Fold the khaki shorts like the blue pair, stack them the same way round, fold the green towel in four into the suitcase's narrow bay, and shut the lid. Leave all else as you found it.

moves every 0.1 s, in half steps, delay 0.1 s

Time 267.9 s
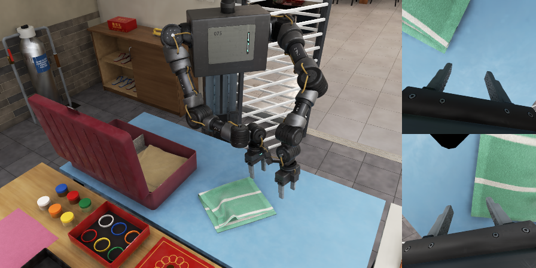C535 R559757528511598486422500437068e493700568 L586757496508599490577500563067e608647540

Re497498491
Re498490477
Re495484467
Re496480463
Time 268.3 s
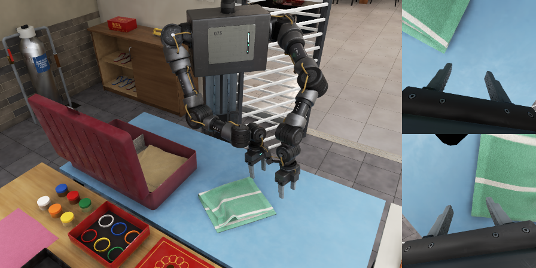C535 R559757528511598486422500437068e493699564 L586757496508599491577500563067e608647540

hold
Re498492486
hold
hold
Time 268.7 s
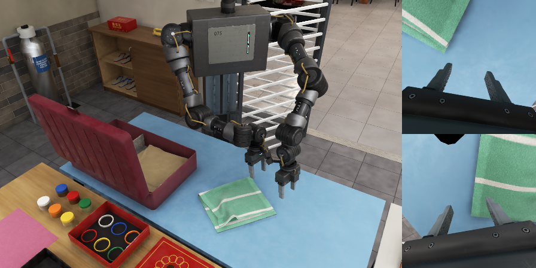C535 R560757528511598486423500437068e492696561 L586757496508599491577500563067e608647540

hold
hold
B500500495
B500500482
R498500500 L498500500 B500500464
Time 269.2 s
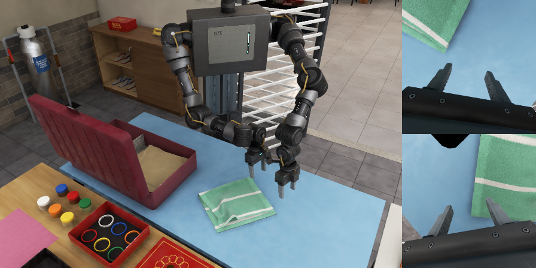C535 R559757527511598486422500437068e491696561 L585757495508599490578500563067e606647539

L494500499 B500500448
B500500437
R494500500 L494498500 B500500433
L498498500 B500500434
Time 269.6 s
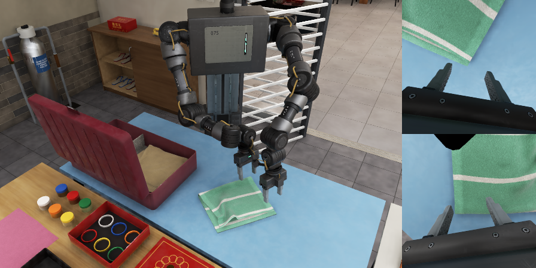C535 R541757523508599485413500450068e478697568 L561757488506599489587500550067e588648527

B500500443
B500500456
B500500472
R504500499 L504500499
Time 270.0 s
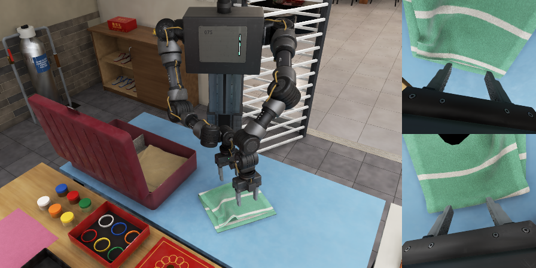C535 R523757523506598484407500464068e469697576 L537756484505599489593500536067e572648520

L506500499
hold
hold
hold
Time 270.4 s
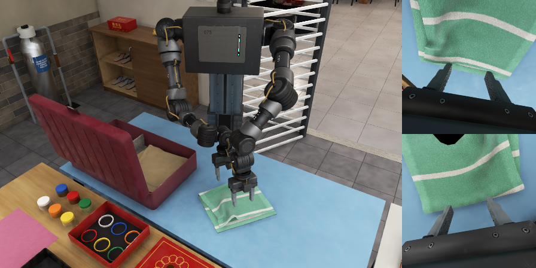C535 R522757523506599484406500465068e469697576 L537757484504599488594500535067e572647519

hold
R499512496502500502500 L500512498502500500500
R501524494507498503500 L502524498504498501500
R501540492511498504500 L502540498507498503500
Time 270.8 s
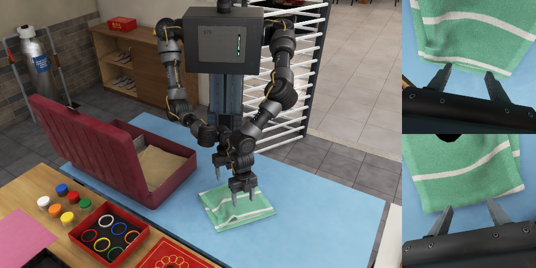C535 R522759522505599486406499465068e470695574 L537759484504599490594500535067e571650520

R501546492513498504500 L501548496507498503500
R499548496511498502500 L500550498
R500540498 L498542500
R498532502502500500500 L498532502500500500500
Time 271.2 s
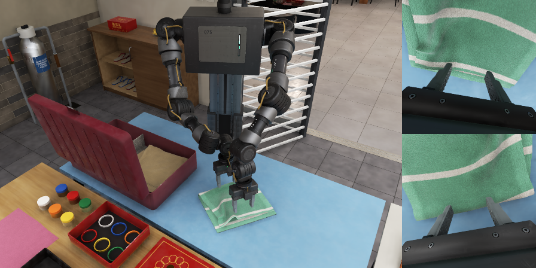C535 R522768521503600493407500464068e472692570 L537767483503600493593500536067e565659525

R498522500 L500522502
L500512500
hold
R500500500
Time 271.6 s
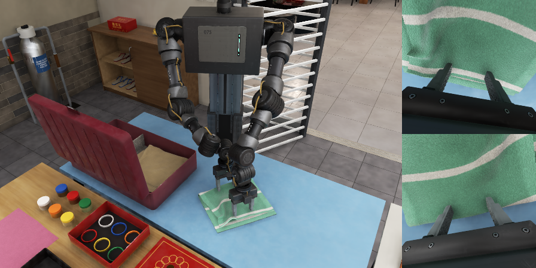C535 R522771521503600493407500464068e472692570 L537771483503600493593500536067e562662528

hold
hold
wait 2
R500502500 L502502500
R500506500 L502506500
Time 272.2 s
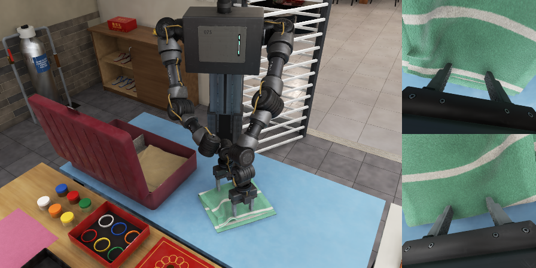C535 R522772521503600493407500464068e472692570 L537771483503600493593500536067e562662528

R500506500 L500506500
R500504500 L498506500
R500504500 L500506500
R500506500 L500508500
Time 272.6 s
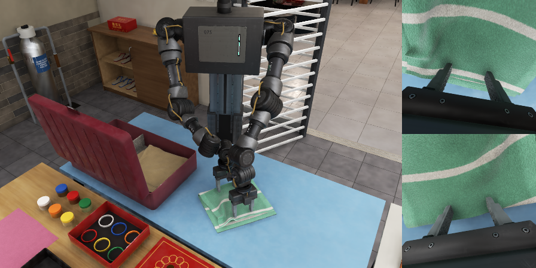C535 R522773521503600493407500464068e472692570 L537773483503600493593500536067e560664529

L500506500
L500506500
R500504500 L500506500
hold
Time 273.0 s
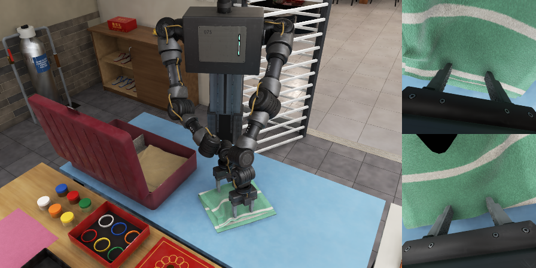C535 R522773521503600493407500464068e472692570 L537774483503600493593500536067e559665531

R500504500
R500506500 L500506500
hold
hold
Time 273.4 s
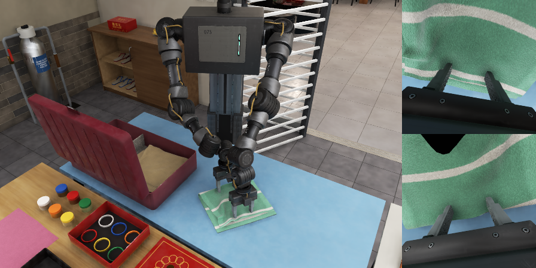C535 R522773521503600493407500464068e472692570 L537774483503600493593500536067e559665531

hold
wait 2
R500506500 L500506500
hold
R500506500502500500493 L500506500500500500492
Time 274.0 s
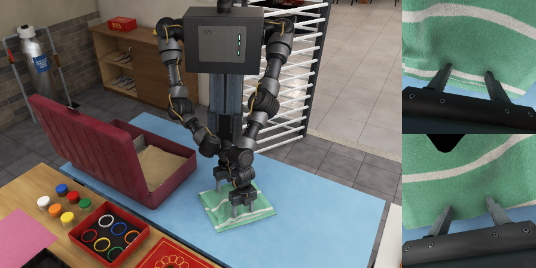C535 R522773521503600493407500464068e472692570 L537774483503600493593500536067e559666531

hold
hold
R498506500500500500500 L500508500
R498506500500500500492 L500508502502500502493
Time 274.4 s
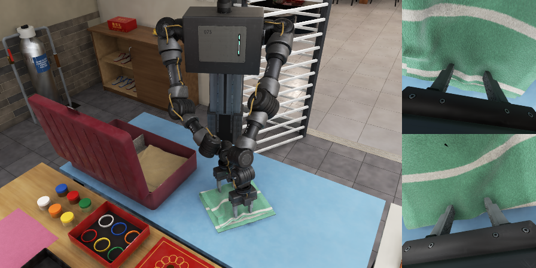C535 R522773521503600493407500464061e473691570 L537774483503600493593500536060e558666531

L500506502
hold
R500508500 L502508502
R500508500500500500493 L502508502500500500493
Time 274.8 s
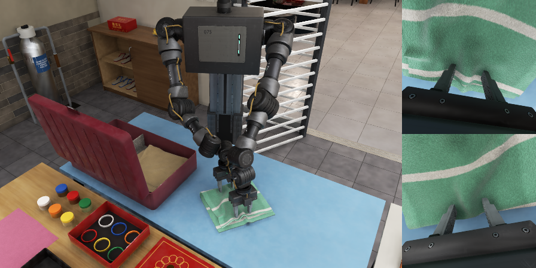C535 R522774521503600493407500464047e473691570 L537774483502600494593500536047e558666531

R500506500
R498506500
hold
R498506500500500500493 L502506502500498500493
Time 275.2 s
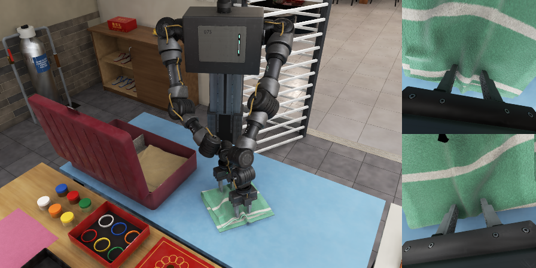C535 R522773521503600493407500463046e473691570 L537774483502600493593500536046e558666531

hold
R498508500
L500508502
R498506500502500500493 L500508502502500500493
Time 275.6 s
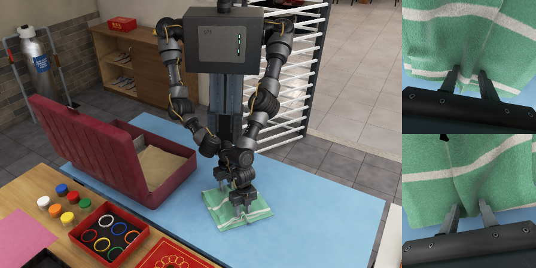C535 R522773521503600493407500463033e472692570 L537774483502600493593500537033e559666531

hold
R498508500500500500492 L502508502500500500492
hold
R500508500500500502490 L502506502500500500490
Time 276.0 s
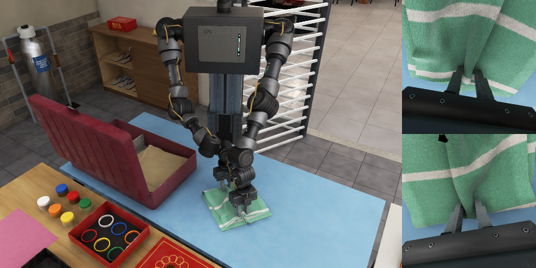C535 R522773521503600493407500463026e472692570 L537774483502600493593500536025e559666531

R498506500502500502490 L500508502502500500490
R498506500502500500492 L500508500502500500491
R498508500500500500492 L500508500500500500491
R498508500500500500492 L502508502500500500493
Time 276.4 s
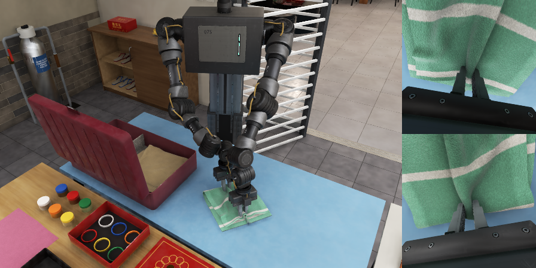C535 R522774521503600493407500463013e473691570 L537774483503600493593500536013e558666532

R500506500500500500494 L502506502500500500493
R500508500502500500494 L502508502500500500494
R498508502500500500495 L502508502500500500494
R498506502500500500495 L502508502500500500494
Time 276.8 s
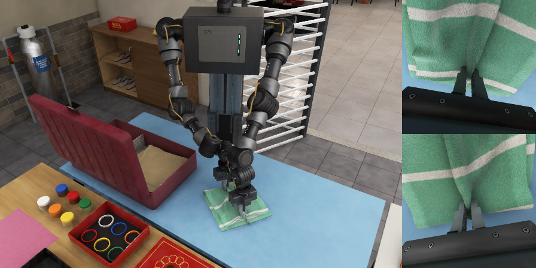C535 R522773521503600493407500463010e473691570 L537774483503600493593500536011e558666531

R498508500500500502495
hold
R500506500502500500495
R500506500502502500495
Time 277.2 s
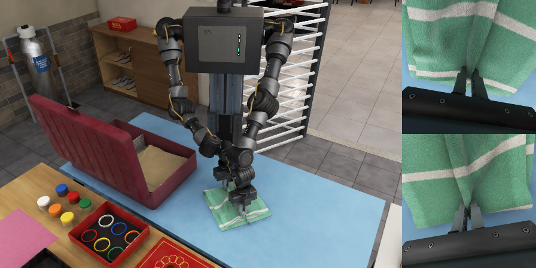C535 R522773521503600493407500463009e473691570 L537774483503600493593500536011e558666531

hold
hold
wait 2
Re497496494
Re497484480
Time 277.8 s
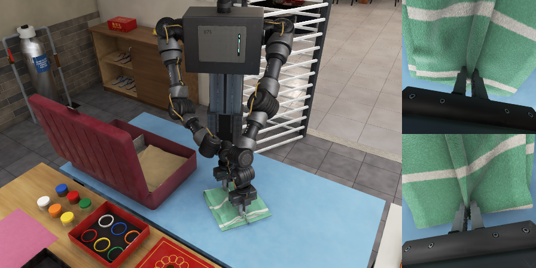C535 R522773521503600494407500464008e473691569 L537774483503600493593500536011e558666531

R500508500500500500500e497472470
Re500466465
Re503466467
Re505468471
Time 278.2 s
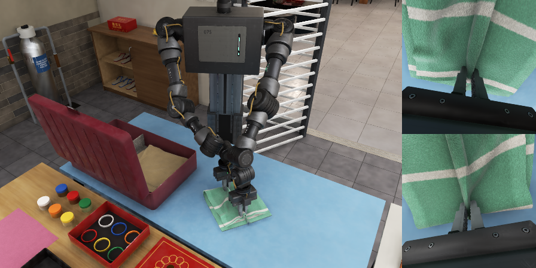C535 R522774521503600493407500464008e473685563 L537774483503600493593500536011e558666531

Re507468472
Re508468474
Re510468476
Re512468478
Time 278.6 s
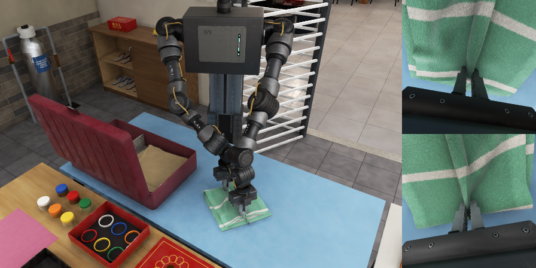C535 R522774521503600493407500464008e474678557 L537774483503600493593500536011e559666531

Re513468480
Re513470482
Re515470483
Re516470485
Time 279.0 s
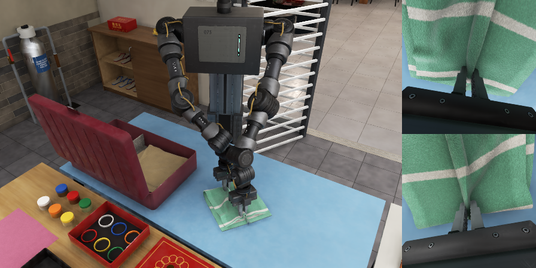C535 R522774521503600493407500464008e477672553 L537774483503600493593500536011e559666531

R500506502e516470485 L502506502
R498496502500500502500e508474486 L504496501500498502500
R500484502498500502500 L506484501
R500468502499500504500 L506468499499498504500
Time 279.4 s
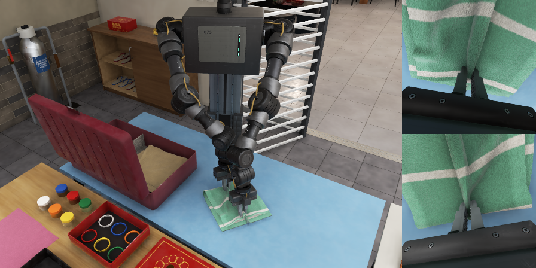C535 R522772521502600493407499464008e478666550 L537772483502600493593501536009e563663528

R501454504497500507500 L504454501499500506500
R499448504497498507500 L502444500497500507500
R498446502497498507500 L500442498497498509500
R494446499496498511500 L497444494494496511500
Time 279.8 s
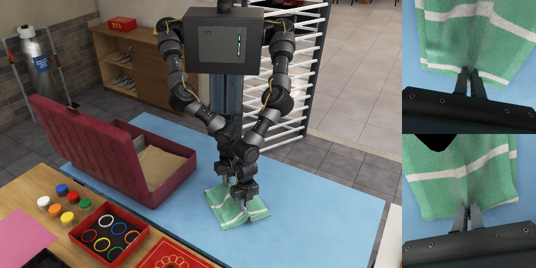C535 R522762521498600490407495463008e475660546 L537762484498600491593505537008e574653521

R491448497492498515500 L495444493492496513500
R489448494491496518500 L490444491491496516500
R485448492491496518500e518460489 L488444490491496518500
R478448492491496518500e516458487 L484444489489494518500
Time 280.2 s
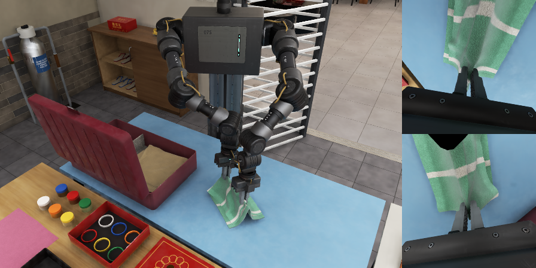C535 R521753520489598485409485462008e477653543 L536753483490599487591515538008e586646517

R474450490491496518500e514454487 L482446489489494518500
R474454490493496517500e517462491 L482452487491496516500
R476458490492496515500e511468494 L482456487492496515500
R480468491494498511500e507478495 L484466489494496511500
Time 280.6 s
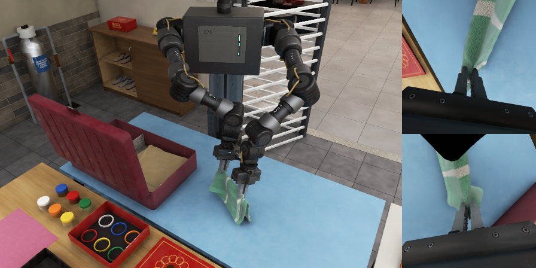C535 R515742518478595478413471460008e480645541 L532742481478595480587528539008e594641516

R485478494495498509500 L490476491495498509500
R491488497 L493486493
L497492494
hold
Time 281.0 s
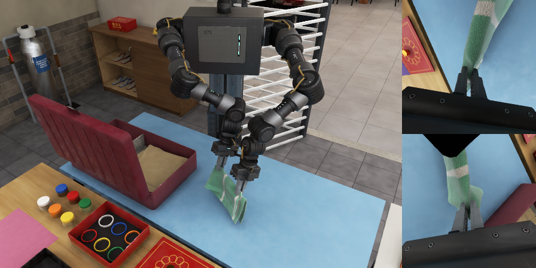C535 R513739517475594476414467460008e480643541 L530739480475594478586532540008e596640516

L502498498498498500500
R498500502
hold
hold
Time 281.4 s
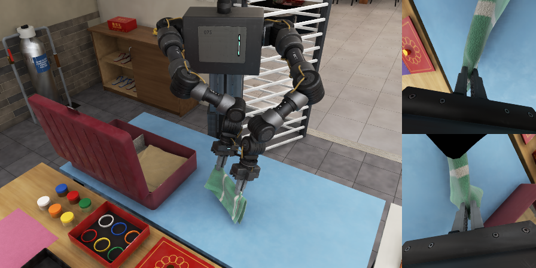C535 R513738517475594476414467460008e480643541 L530739480475594478586532540008e596640516

hold
hold
hold
hold
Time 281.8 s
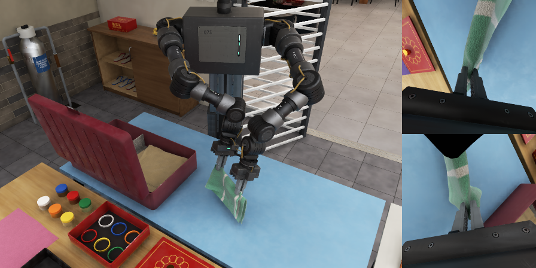C535 R513738517475594476414467460008e480643541 L530739480475594478586532540008e596640516

hold
hold
hold
hold
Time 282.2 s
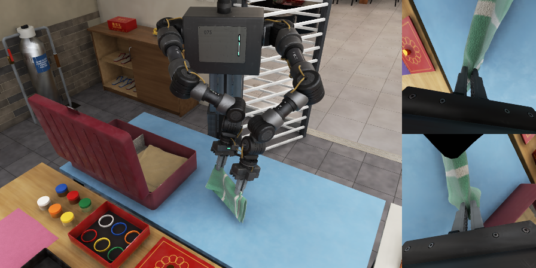C535 R513738517475594476414467460008e480643541 L530739480475594478586532540008e596640516

hold
hold
hold
hold
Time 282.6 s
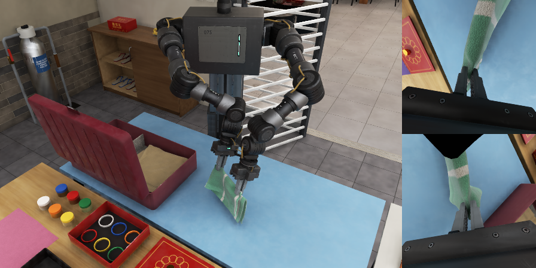C535 R513738517475594476414467460008e480643541 L530739480475594478586532540008e596640516

hold
hold
hold
hold
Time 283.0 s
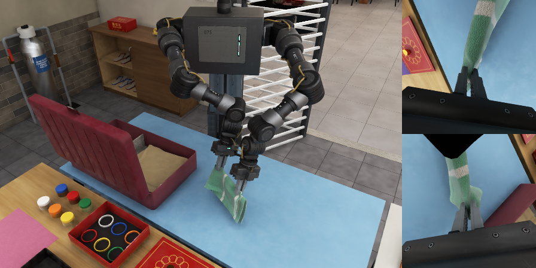C535 R513738517475594476414467460008e480643541 L530739480475594478586532540008e596640516

hold
hold
hold
hold
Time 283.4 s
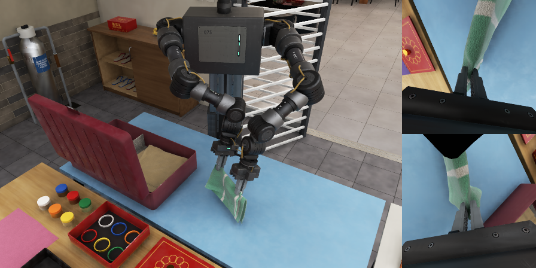C535 R513738517475594476414467460008e480643541 L530739480475594478586532540008e596640516

hold
hold
hold
hold
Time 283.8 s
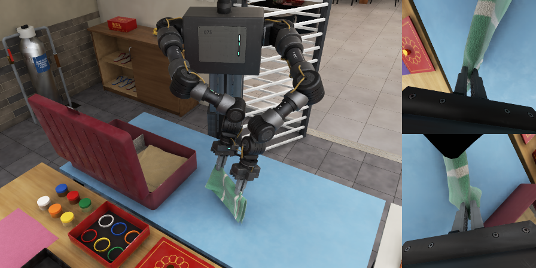C535 R513738517475594476414467460008e480643541 L530739480475594478586532540008e596640516

hold
hold
hold
hold
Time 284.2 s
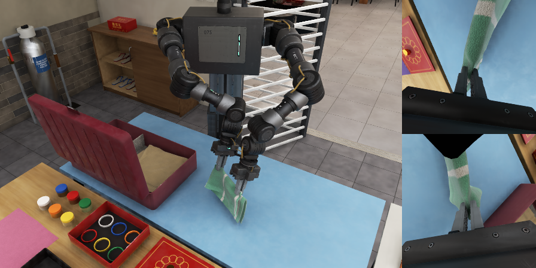C535 R513738517475594476414467460008e480643541 L530739480475594478586532540008e596640516

hold
R495488505498498502500 L498486502496498503500
R491476508497496505500e499472494 L495474509495494505500
R484460513495494507500e505454491 L492458515493490507500
R483452517493490509500e507444491 L493450521491490510500
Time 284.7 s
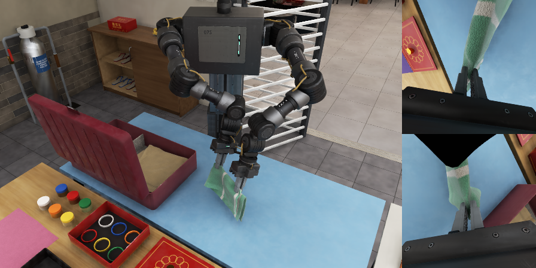C535 R511734518474593474416464459008e480638539 L529735482474593475584535542008e598638516

R479444520494490511500e511436492 L492442524490490512500
R479446518494490511500e515436495 L492444524492488512500
R479444518494490511500e520430499 L490444524492488512500
R479448518494490511500e522430500 L490444522491488510500
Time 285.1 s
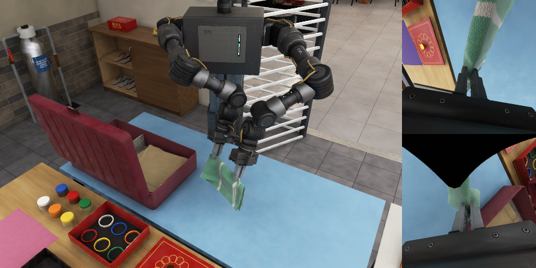C535 R507722522469589466423456454008e482625538 L527722487469589466577545546008e605633516

R480450516493490509500e523434504 L490448522491490510500e511486502
R484456513495492509500e517450505 L491456520493492507500e508478499
R488468510495494507500e511468504 L494468515495494507500
R491478508497496505500 L495476509497494505500
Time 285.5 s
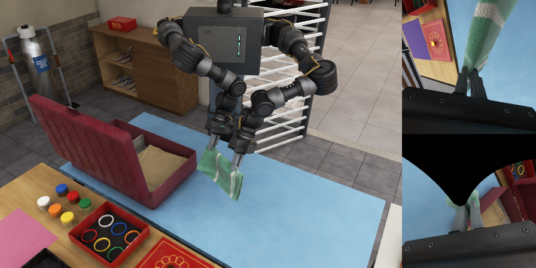C535 R504714524467586462427451452008e485614539 L526714491467586461573550547008e607629516

R494488503 L497488505
L498494500
hold
hold
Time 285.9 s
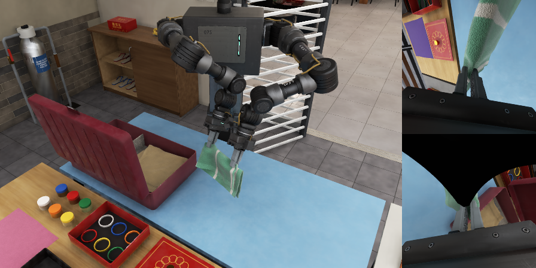C535 R503713524467586461428450452008e485613539 L526713491467585460572550548008e607628516

hold
hold
L500500500
R498500502
